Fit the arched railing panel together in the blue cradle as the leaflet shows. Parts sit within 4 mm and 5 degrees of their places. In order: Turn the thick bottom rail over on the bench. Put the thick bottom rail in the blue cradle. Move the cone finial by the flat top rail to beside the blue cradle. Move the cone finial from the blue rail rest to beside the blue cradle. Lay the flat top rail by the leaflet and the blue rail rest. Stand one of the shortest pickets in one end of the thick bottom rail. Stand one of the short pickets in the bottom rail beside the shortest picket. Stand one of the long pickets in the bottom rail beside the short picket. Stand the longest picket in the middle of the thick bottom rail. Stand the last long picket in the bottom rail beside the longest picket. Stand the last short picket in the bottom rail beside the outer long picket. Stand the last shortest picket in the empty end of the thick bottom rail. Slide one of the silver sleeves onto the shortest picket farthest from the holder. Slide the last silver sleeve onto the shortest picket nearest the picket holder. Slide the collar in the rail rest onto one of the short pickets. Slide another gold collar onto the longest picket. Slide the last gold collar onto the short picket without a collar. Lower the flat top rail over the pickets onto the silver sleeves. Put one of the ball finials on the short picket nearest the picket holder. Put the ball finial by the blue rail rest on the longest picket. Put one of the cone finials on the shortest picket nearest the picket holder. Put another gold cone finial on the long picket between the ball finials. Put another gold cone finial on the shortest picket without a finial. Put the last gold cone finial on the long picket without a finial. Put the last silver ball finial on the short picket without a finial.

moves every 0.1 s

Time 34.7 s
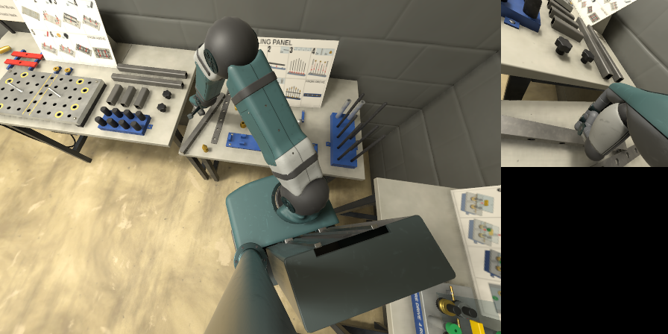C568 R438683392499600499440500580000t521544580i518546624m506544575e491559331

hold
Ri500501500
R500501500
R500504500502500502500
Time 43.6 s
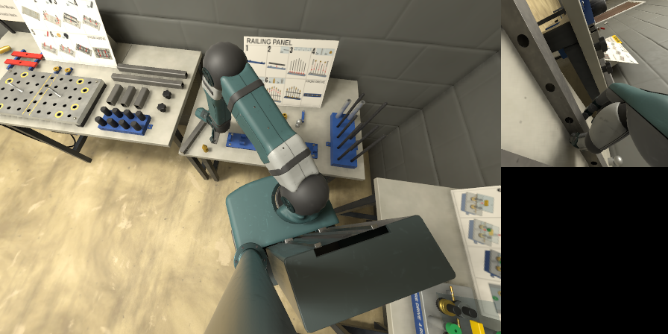C568 R442697397499585552414472544013t515527624i515568625m506543574e485575339

Rt500499500i500495500
Rt501500500i500499500
Rt502512497i502489497m500500498
Rt503524492i504478492m500500497
Rt503532488i505470487m500500497
Rt503530488m500500497
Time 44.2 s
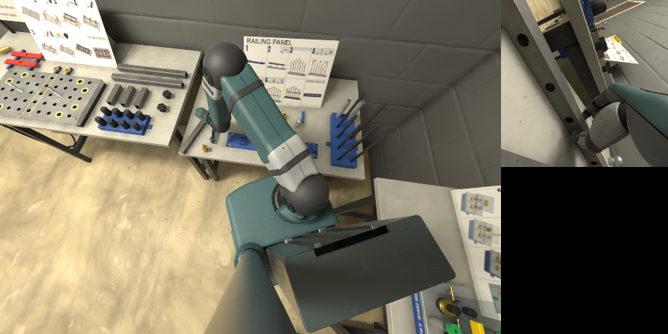C568 R442697397499585552414472544009t515530624i516564625m506544572e485575339

Rt503530488m500500497
Ri504470487m500500497
Rm500500497
Rt504530488m500500497
R499499500498500498500
R498499500496499496500m500500497
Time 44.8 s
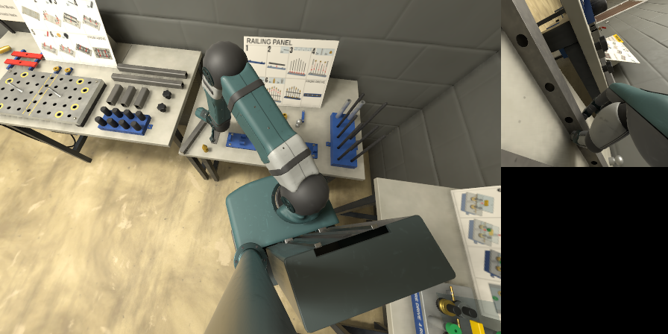C568 R442697398501586550414475544009t515530624i517564625m506544566e486574339

R498498501494499494500
R498498501492499493500
R497498501490499492500i504471487m500501498
R497497501490499492500
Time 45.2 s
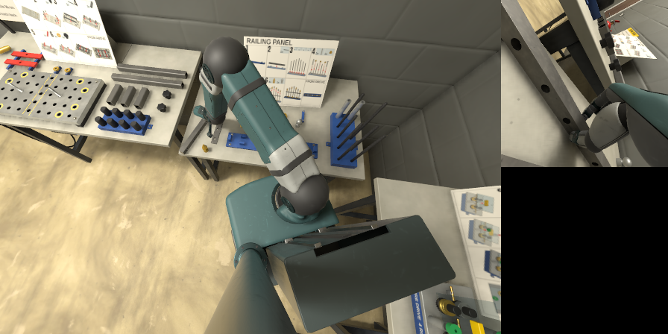C568 R442697398508590542412487545009t516529624i516562625m506544564e486571338

R498497502489499491500
R498497502489500491500t503532486i505474488
R498497502489500492500
R498498502489501492500
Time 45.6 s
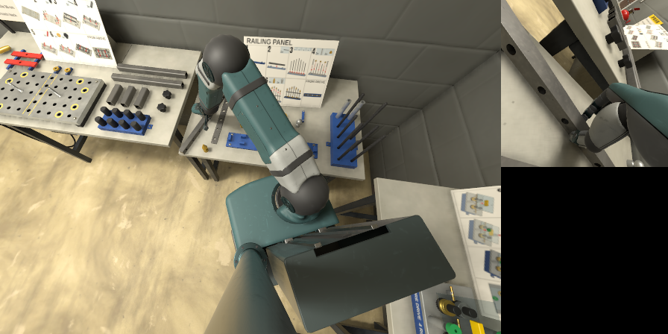C568 R441697398520594527411506545010t517529624i515562624m506545563e487570337

R498498502489501492500
R498498502489501492500
R499498502488501492500
R499499502488501492500
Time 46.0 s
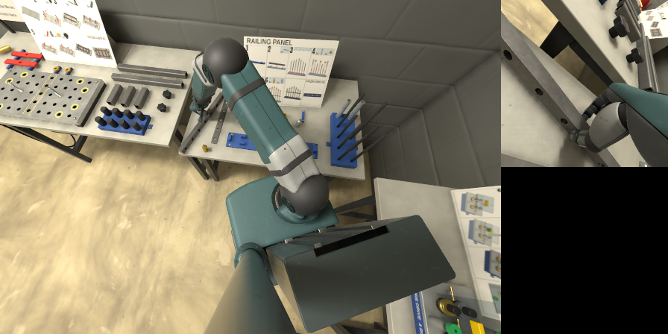C568 R441696399531594512413523544009t517530624i515563625m506545563e486571338

R499499502488502492500t501531487i505472488
R499499502489502492500
R499500502489503493500
R499501502489503492500
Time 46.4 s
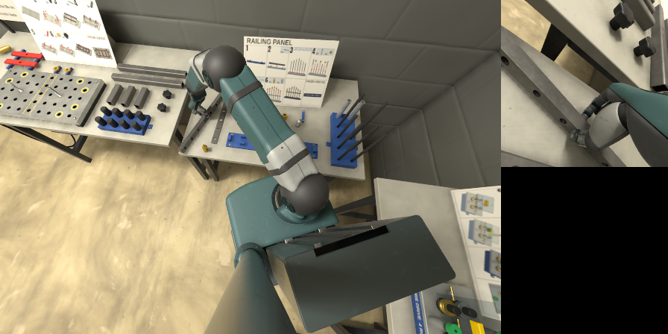C568 R440696399539592498417536542009t516530624i516564625m506545563e485577340

R499501501489503492500
R500501501489503492500
R500502501489503492500
R500502502489503492500
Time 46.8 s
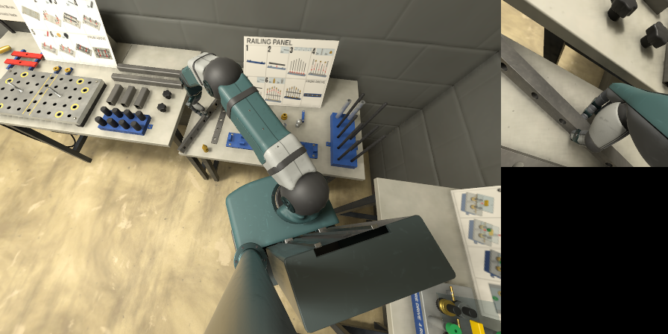C568 R440696399549585481424553539009t516530624i516564625m506545563e483586343

R500502502489504492500
R500503502490504493500
R501503501492503494500
R501502500494502495500
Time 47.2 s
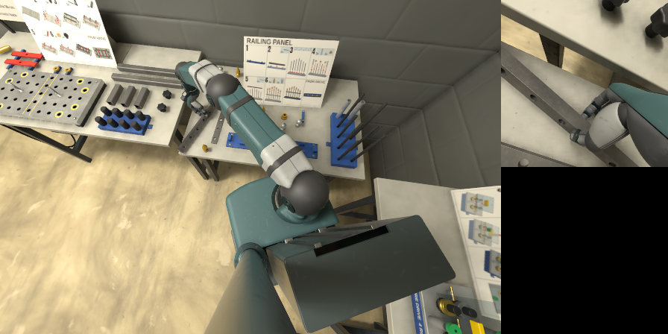C568 R439696400555578470431563535009t516531624i516564625m506545563e481600345

hold
hold
hold
Rt500505499i501489496
